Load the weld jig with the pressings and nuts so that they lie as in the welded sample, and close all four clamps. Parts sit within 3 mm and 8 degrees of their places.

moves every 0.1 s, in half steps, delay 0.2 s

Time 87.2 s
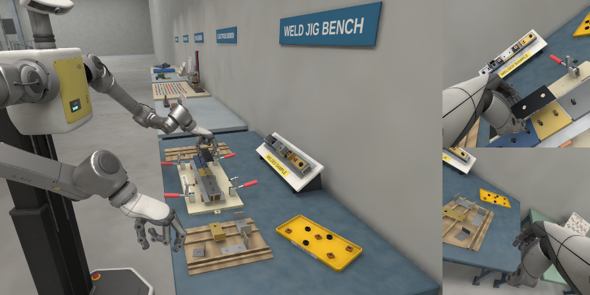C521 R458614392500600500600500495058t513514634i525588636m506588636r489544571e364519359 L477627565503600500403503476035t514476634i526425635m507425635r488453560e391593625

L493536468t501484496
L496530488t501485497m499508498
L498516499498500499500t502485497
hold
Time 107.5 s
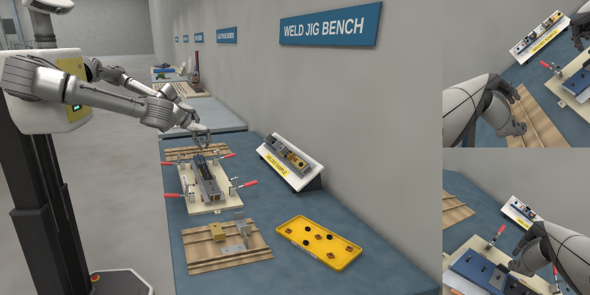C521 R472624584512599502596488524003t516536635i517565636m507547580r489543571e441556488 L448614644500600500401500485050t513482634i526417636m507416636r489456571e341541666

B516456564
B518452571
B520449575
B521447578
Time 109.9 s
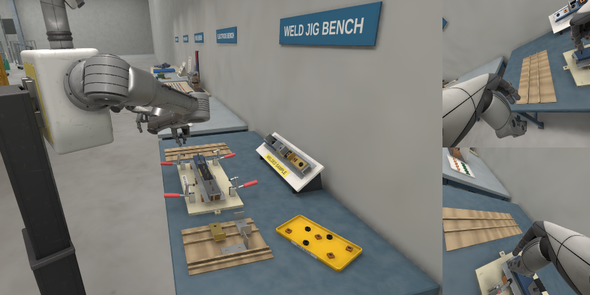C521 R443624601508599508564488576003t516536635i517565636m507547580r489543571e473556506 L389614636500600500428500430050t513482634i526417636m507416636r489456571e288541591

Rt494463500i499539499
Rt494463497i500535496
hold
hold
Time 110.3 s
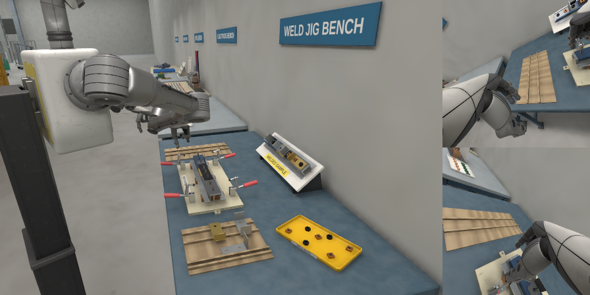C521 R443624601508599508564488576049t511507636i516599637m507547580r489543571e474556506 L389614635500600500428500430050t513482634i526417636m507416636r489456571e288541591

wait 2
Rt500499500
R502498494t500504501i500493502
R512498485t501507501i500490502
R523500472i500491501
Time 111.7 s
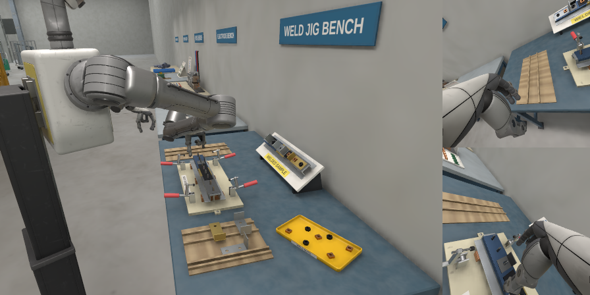C521 R466626576507599508565489575054t511502634i516596636m507547580r489543571e497556486 L389614635500600500428500430050t513482634i526417636m507416636r489456571e288541591

R585508407497502503500t500503500i500495495e555484407
R584506409t501504499i500496495e549480407
R584508409t501505497i500496495e544480403
R584506409497500501500i500496495e537476403
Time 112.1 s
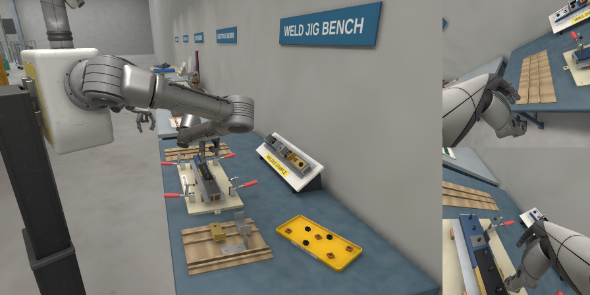C521 R484627557506600507566491575046t511505634i516589631m507547580r489543571e510553466 L389614635500600500428500430050t513482634i526417636m507416636r489456571e288541591

R584506409t501505495i500495495e529478402
R584506409497502501500t501505495i500495497e525472403
R584508409t501505495i500495499e519470407
R584508409t501504495i500496500
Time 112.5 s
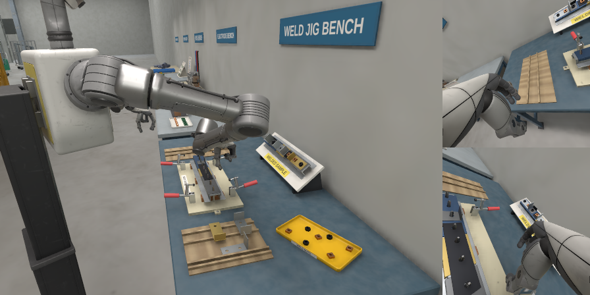C521 R502629539505600506566492575037t513512629i516583624m507547580r489543571e518549444 L389614635500600500428500430050t513482634i526417636m507416636r489456571e288541591

R584508409497500501500t501504496i501495500
R584506409i501495500e503468416
R584506409499502502500t501504499i501495500e499466421
R583506411499502502500i501495500
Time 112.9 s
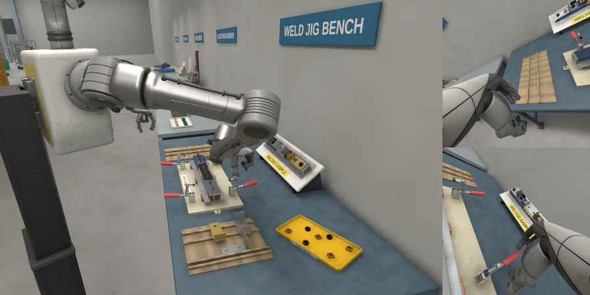C521 R519631520505600504566494575028t514517623i517577624m507547580r489543571e521543424 L389614635500600500428500430050t513482634i526417636m507416636r489456571e288541591

R583506411499500502500t501504499i501495500
R584508409499500502500i500495500
R584506409499502502500t500503500i500495500e489474443
R584506409t501505500i500495500e489476454
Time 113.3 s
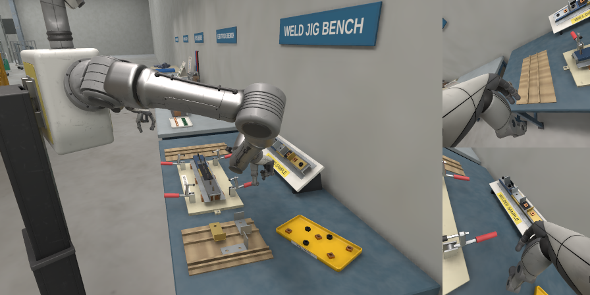C521 R537632501504600504566495575021t515522622i518571624m507547580r489543571e519537407 L389614635500600500428500430050t513482634i526417636m507416636r489456571e288541591

R583506411497502501500i501495500
R581508410t501505500i501495500
R581506410t501505500i501495500
R584506409499500502500t501505500i500495500
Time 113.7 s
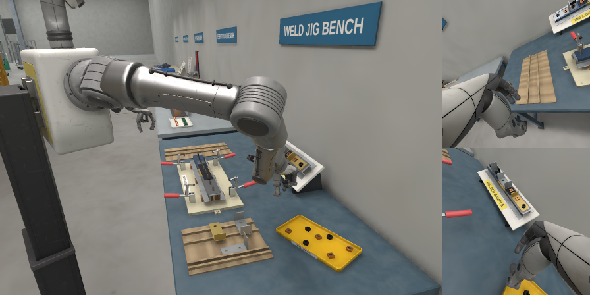C521 R555634483502600502567497574013t516526622i519565624m507547580r489543571e517532396 L389614635500600500428500430050t513482634i526417636m507416636r489456571e288541591

R584506409t501505500i500495500
R583506411t501505500i500495500
R583510411498502499500t501505500i501495499
R581514412t501505500
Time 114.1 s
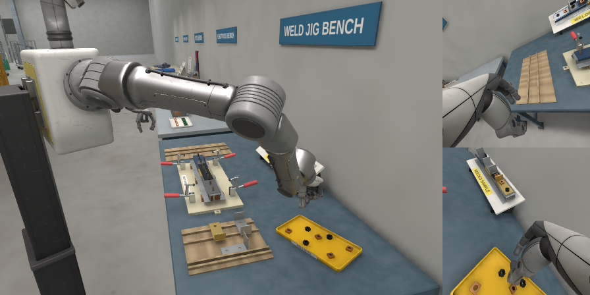C521 R572636464501600502567498574004t517532622i519559624m507547580r489543571e515531390 L389614635500600500428500430050t513482634i526417636m507416636r489456571e288541591

R580520414498502499500t501505500i500498500
R577528417t501505500
R563538431t501505500
R547546447497502501500t501505500
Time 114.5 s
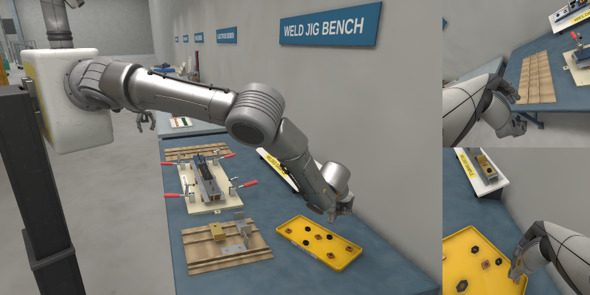C521 R590640445500600501568499574000t518538622i520555624m507547580r489543571e515534391 L389614635500600500428500430050t513482634i526417636m507416636r489456571e288541591

R526544469t501505500
R509534488t500501500i500499499
R499518497499500497500t500503499i501496498m500500499r500500499
Rm500500497r500500497
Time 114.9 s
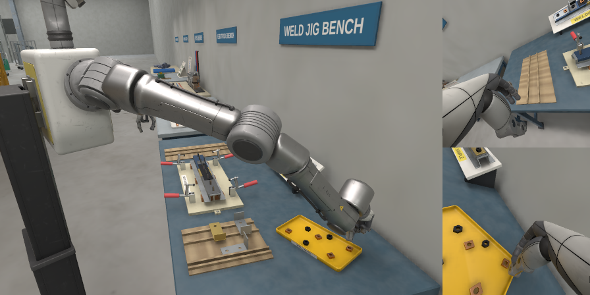C521 R599649436499600500568501573000t518543623i519556625m507547580r489543571e515547399 L389613635500600500428500430050t513482634i526417636m507416636r489456571e288541591

Rm500500496
Rr500500497
Rm500500497r500501497
hold
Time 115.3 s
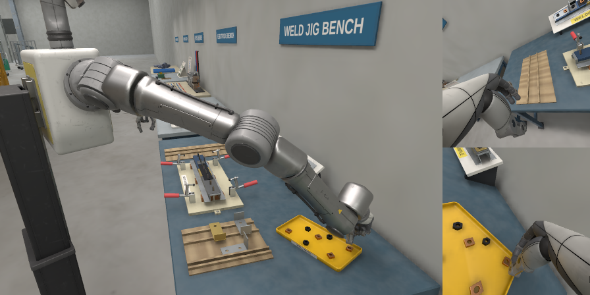C521 R599650436500600500568500573000t518542623i520555624m507547577r489543569e514550400 L389613635500600500428500430050t513482634i526417636m507416636r489456571e288541591

Rm500500498
hold
hold
Ri500498498
hold
Rt500502499
R496498501
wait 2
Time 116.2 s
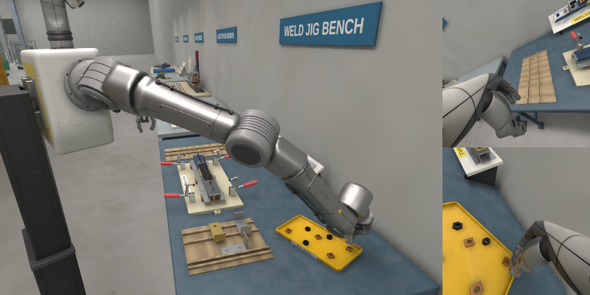C521 R599651436500600500568500573000t518543622i520555623m507547574r489544566e514550400 L389614635500600500428500430050t513482634i526417636m507416636r489456571e288541591

R499500497
R496514499
R496528499
R496530499
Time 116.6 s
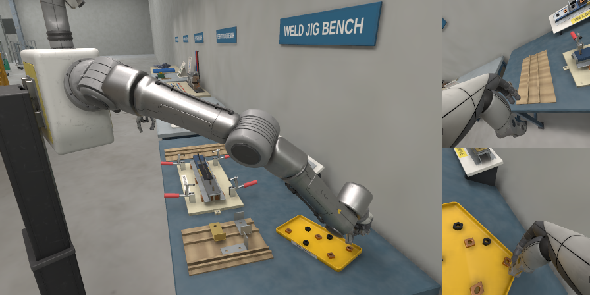C521 R599651436500600500568500573000t518543622i520555623m507547574r489544566e514550400 L389614635500600500428500430050t513482634i526417636m507416636r489456571e288541591

R496522499
R496516499
R496512499
R490508492
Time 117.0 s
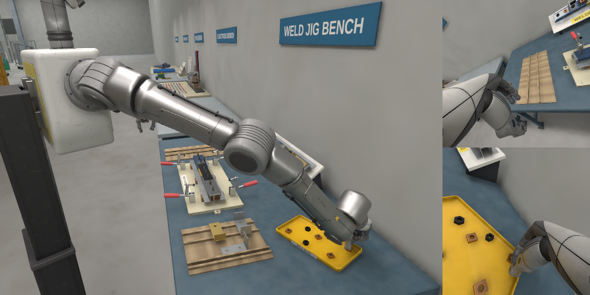C521 R598657436500600500568500573000t518543622i520555623m507547574r489544566e513557403 L389614635500600500428500430050t513482634i526417636m507416636r489456571e288541591

R481504487
R475504480t501505498i501495498
R473504480t502508497i502492496m500501498r500501498
R475504482502498501500i502491496m500500497r500501497
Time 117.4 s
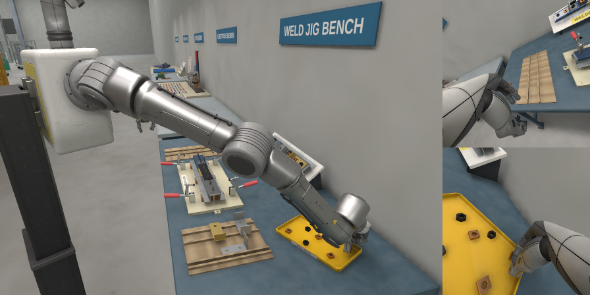C521 R597658435500600500568500573000t518543622i520555623m507547574r489544566e512558402 L389614635500600500428500430050t513482634i526417636m507416636r489456571e288541591

R480500484t501504499i501495498m500500497
R487490489500500500500t500505499m500500499
R492478497t500505499
R497472501t500501499i500500499m500500502r500500502
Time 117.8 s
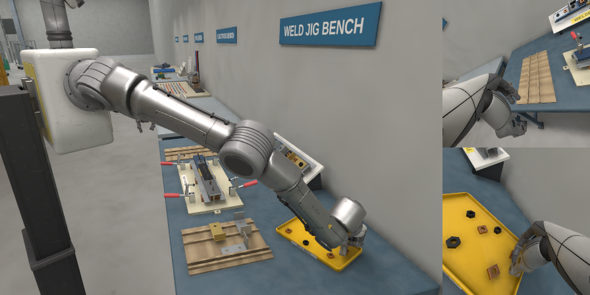C521 R593658431500600501568499574000t519543622i521554623m507547571r489545563e511555396 L389614635500600500428500430050t513482634i526417636m507416636r489456571e288541591

R499474504t498493500i498509500m500500506r500499505
R499482502t498487500i498516500m499499508r500498507
Ri497515501m499500506r500499506
Rm500500504
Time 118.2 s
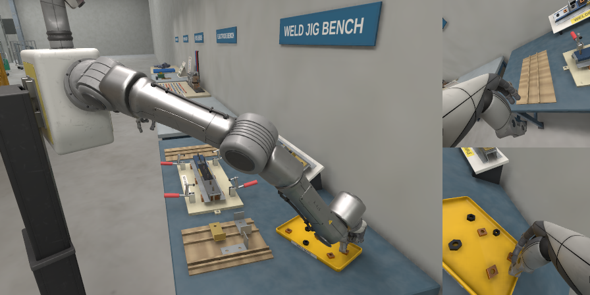C521 R592654432501600500568499573000t518542622i521557623m507547573r489545565e512550392 L389614635500600500428500430050t513482634i526417636m507416636r489456571e288541591

hold
Rt500499500m500500501
hold
hold
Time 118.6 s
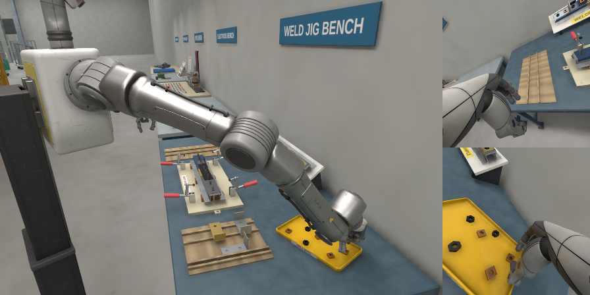C521 R593653432500600500568500573013t516530622i518572624m507547580r489544571e512549392 L389614635500600500428500430050t513482634i526417636m507416636r489456571e288541591

R502512505
R505526508
R504530508
R500522500
R496516499
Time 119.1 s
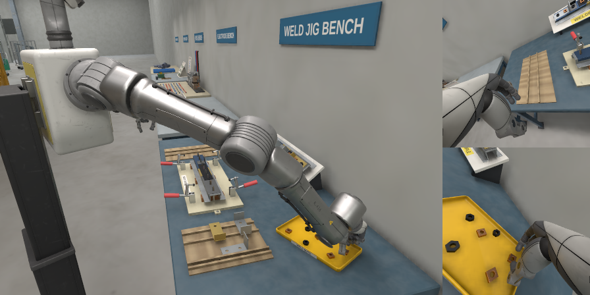C521 R594657433500600501568500573013t516530622i518572624m507547580r489544571e512552395 L389613635500600500428500430050t513482634i526417636m507416636r489456571e288541591

R497512497
R498506499
hold
hold
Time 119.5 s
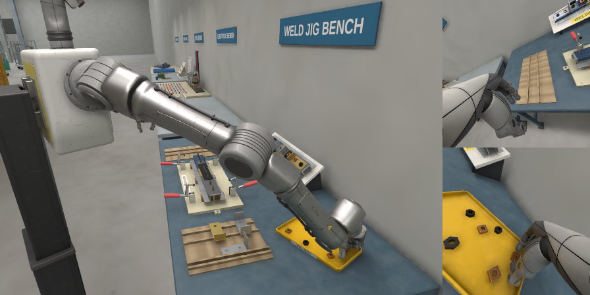C521 R594660433500600501568499573013t516530622i518572623m507547580r489544571e511557398 L389613635500600500428500430050t513482634i526417636m507416636r489456571e288541591

hold
Rt500503500i500497501
Rt501505500i500496501
hold
Rt501505500i501495500
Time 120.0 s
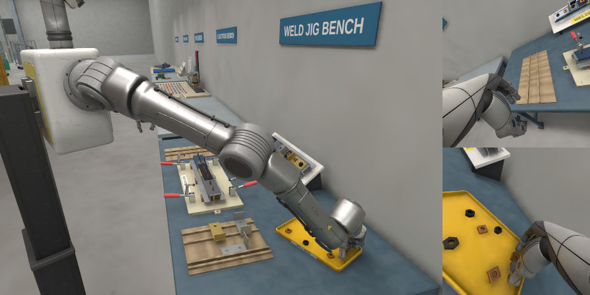C521 R594660433500600501568499573011t516531622i518571623m507547580r489544571e511557398 L389614635500600500428500430050t513482634i526417636m507416636r489456571e288541591

Rt501505500i501495500
Rt501505500
Rt500502499i500498499m500500499
Rt500505498i500495498m500500497r500500497
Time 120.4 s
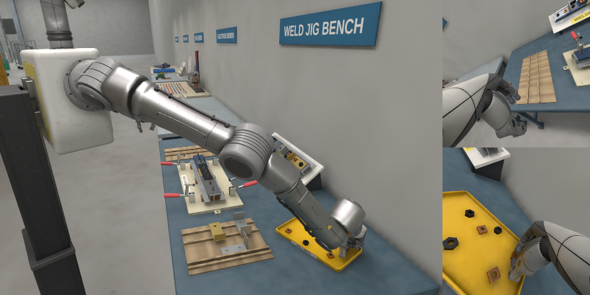C521 R594660433501600501568499573004t517536623i519567624m507547580r489544571e511557398 L389614635500600500428500430050t513482634i526417636m507416636r489456571e288541591

Rt500508497i501492496m500500496
Rt500508497r500500497
R497498497t500508497i501492497m500500497r500500497
R497488497t500508498i501492498m500500497r500500497
R496474499t500508498m500500497r500500497
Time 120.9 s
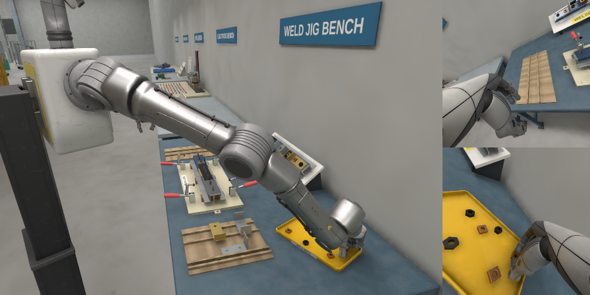C521 R594660433500600501568499573003t517537622i518566622m507547576r489544568e511557398 L389614635500600500428500430050t513482634i526417636m507416636r489456571e288541591

R498462499t500508497m500500497r500501497
R498464499
R496480499499500502500t500508497m500500497r500501497
hold
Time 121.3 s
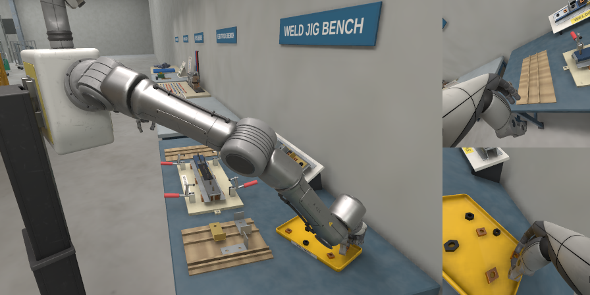C521 R594656433501600500568499573003t517537622i518566623m507547573r489544564e512553395 L389613635500600500428500430050t513482634i526417636m507416636r489456571e288541591

Rt500508498m500500497r500501498
hold
R492496504500498500500t500508498m500501498r500501499
R483494513500496500500t500508497m500502499
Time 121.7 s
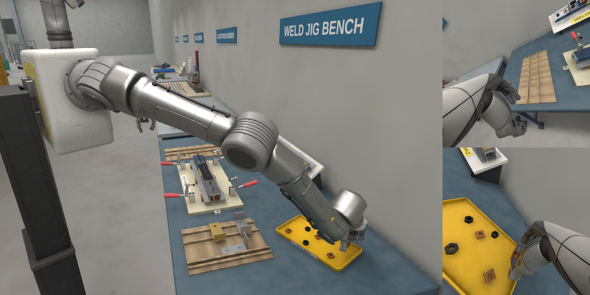C521 R594654433500600500568500573003t517537622i518566623m507547570r489545561e512550395 L389614635500600500428500430050t513482634i526417636m507416636r489456571e288541591

R466490528500492500500
R448486545500488500500
R432482558503484499500
R424478564502482501500
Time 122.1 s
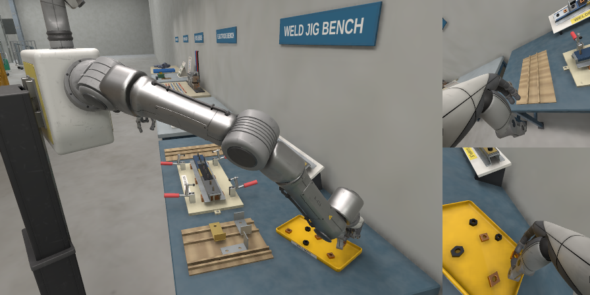C521 R590653436500600500566501575004t517537622i518566623m507549568r489546561e512548393 L389613635500600500428500430050t513482634i526417636m507416636r489456571e288541591

R420478569502480501500
R420478573502480501500
R418480572502480501500
R418478572499480502500
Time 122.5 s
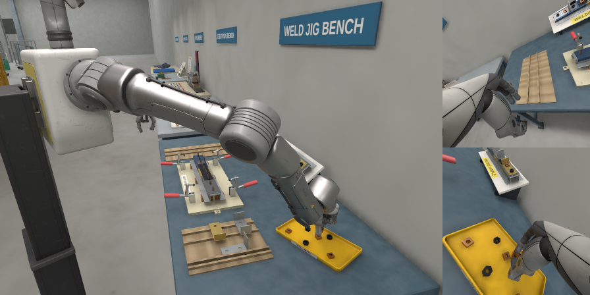C521 R576649449500600500556500583004t517537622i518566623m507549568r489546560e512542387 L389613635500600500428500430050t513482634i526417636m507416636r489456571e288541591

R419480571499480502500
R419478571502480501500
R419478571502480501500t500508497
R419478571501480503500t500508497
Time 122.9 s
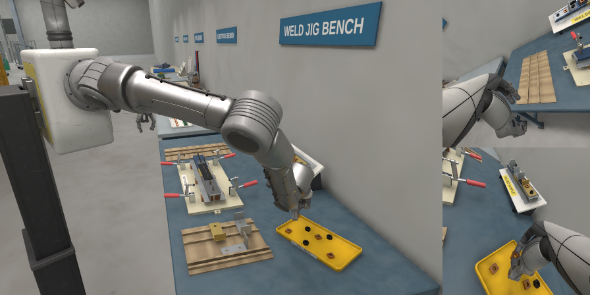C521 R559645465500600500543500590004t517537622i518566623m507549568r489546560e513537388 L389614635500600500428500430050t513482634i526417636m507416636r489456571e288541591

R419480571501480503500t500508497
R419480571501480503500t500508498
R421478571500480500500t500508498
R420478573500480500500t500508497e521484554
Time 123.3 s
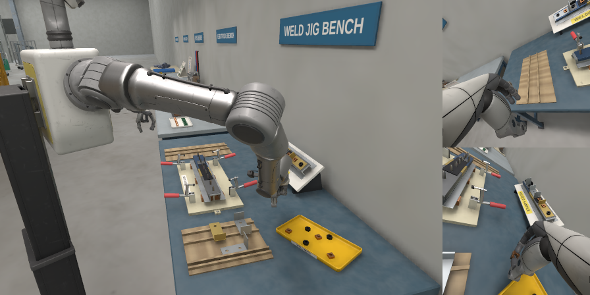C521 R542641480500600501530499595004t517537622i518566623m507549568r489546560e515534392 L389614635500600500428500430050t513482634i526417636m507416636r489456571e288541591

R419478571502480501500t500508497e521486561
R419478571501480503500t500508497e519486564
R420478569499480502500t500508497e517490570
R420478569500480500500t500508497e516488574
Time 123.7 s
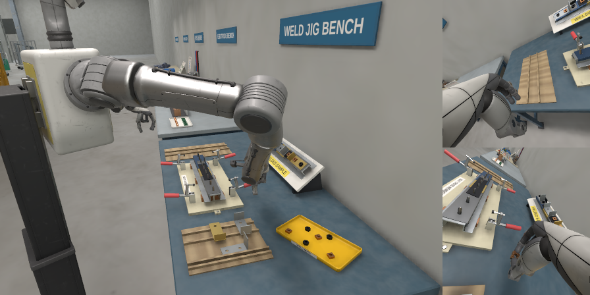C521 R526637496500600501516499599004t517537622i518566623m507549568r489546560e519532402 L389614635500600500428500430050t513482634i526417636m507416636r489456571e288541591

R420478569500480500500t500508497e513490575 L499498497
R421478571502480501500t500508497e510492578
R421482571501480503500t500508497
R421484571500482500500t500508497
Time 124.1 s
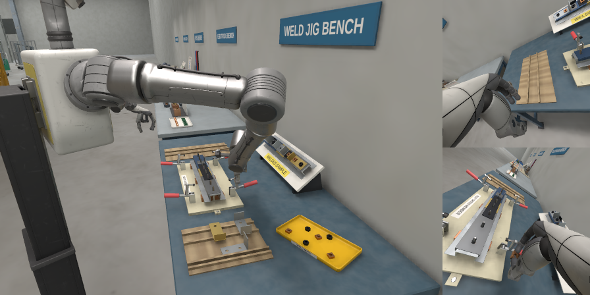C521 R509633511500600501501499600004t517537622i518566623m507549568r489546560e522529417 L389614635500600500428500430050t513482634i526417636m507416636r489456571e288541591

R420492569500482500500t500508498
R420498569502480501500t500508498
R429510559502482501500t500508497
R444524548500486500500t500508497
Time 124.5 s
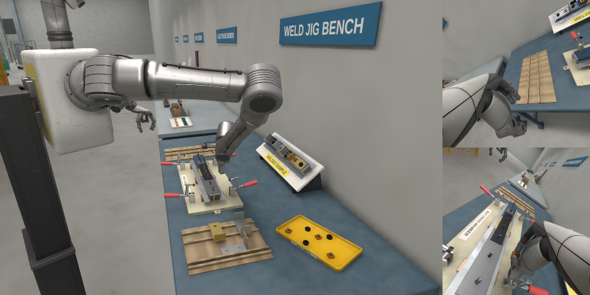C521 R492630527499600501488499599004t517537622i518566623m507549568r489546560e523529435 L389614636500600500428500430050t513482634i526417636m507416636r489456571e288541591

R464532529500490500500t500508497
R481532512t500508497
R493522502t500508497
Rt500508497
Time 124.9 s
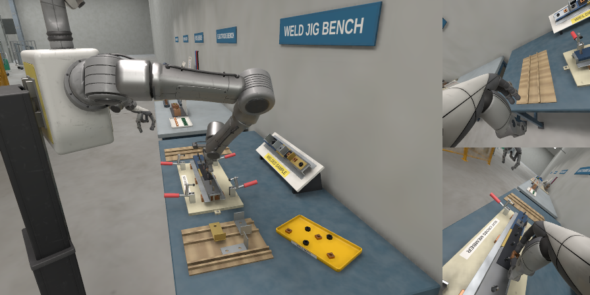C521 R480635538499600500477499597004t517537622i518566623m507549568r489546560e521534449 L389614636500600500428500430050t513482634i526417636m507416636r489456571e288541591

Rt500508497
Rt500508497
Rt500508497i502492496
Rt500508497
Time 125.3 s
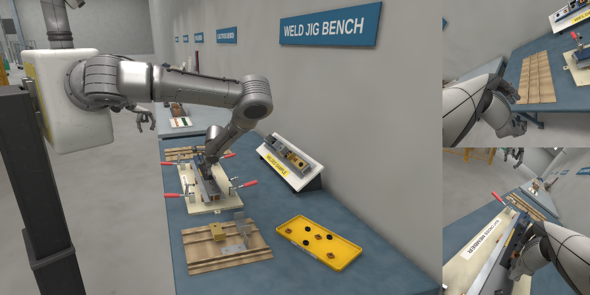C521 R479638538499600501477499597004t517537622i518566623m507549568r489546560e520537449 L389614635500600500428500430050t513482634i526417636m507416636r489456571e288541591

Rt500508498
Rt500508498
Rt500508498
Rt500508497
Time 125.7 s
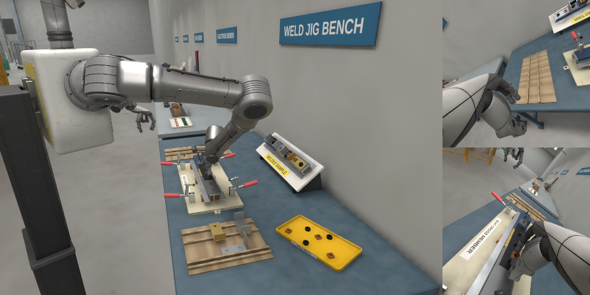C521 R479638538499600501477499597004t517537622i519566623m507549568r489546560e520537449 L389614636500600500428500430050t513482634i526417636m507416636r489456571e288541591

Rt500508497
Rt500508497
Rt500508497
Rt500508497
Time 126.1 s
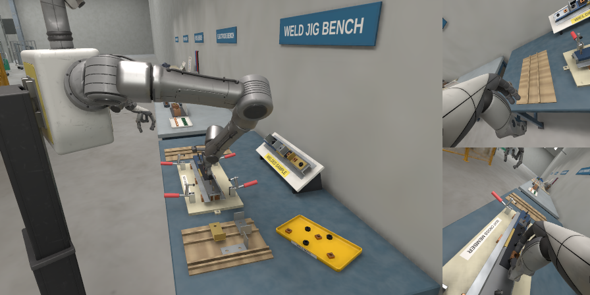C521 R479638538499600501477499597004t517537622i519566623m507549568r489546560e520537449 L389614635500600500428500430050t513482634i526417636m507416636r489456571e288541591

Rt500508497i500493497
R502500494t500508497
Rt500508497
R501498496t500508497
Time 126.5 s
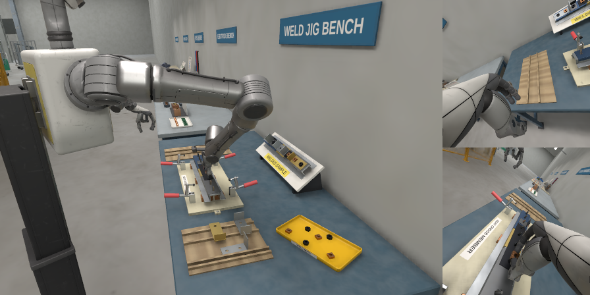C521 R479638538499600501477499597004t517537622i519566623m507549568r489546560e520537449 L389614635500600500428500430050t513482634i526417636m507416636r489456571e288541591

Rt500508497
Rt500508497
R499500497t500508498
R499504497501502498500t500508498
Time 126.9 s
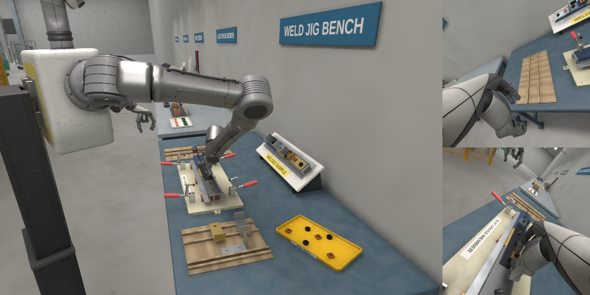C521 R480638538499600501477499597004t517537622i518566623m507549568r489546560e520537449 L389614635500600500428500430050t513482634i526417636m507416636r489456571e288541591

R499508497499502496500t500508497
R499510496499502497500t500508497e497506509
R499510496t500508497e497506509
R499510497t500508497e497506508
